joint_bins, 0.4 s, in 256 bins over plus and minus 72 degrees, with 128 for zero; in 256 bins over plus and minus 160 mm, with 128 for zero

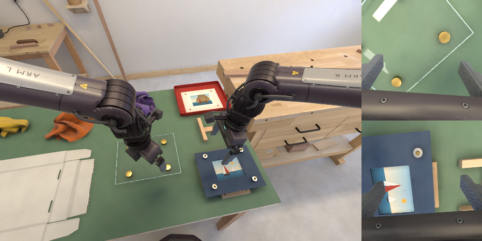R joints 105 40 -115 108 -63 13 -125, 449 -122 88, -5 19 -98, 98 22 0, 110. L joints 118 35 -127 125 -56 2 -42, 397 115 89, 10 -8 -99, -60 -80 0, 110. Torso joints 716. Base. Head 2 50. Camera 133 2 602, 64 2 -77, 4 -100 0

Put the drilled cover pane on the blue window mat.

121 103 134 113 132 128 140 255 118 178 133 124 116 129 33 255 128 128 128 128 128 128
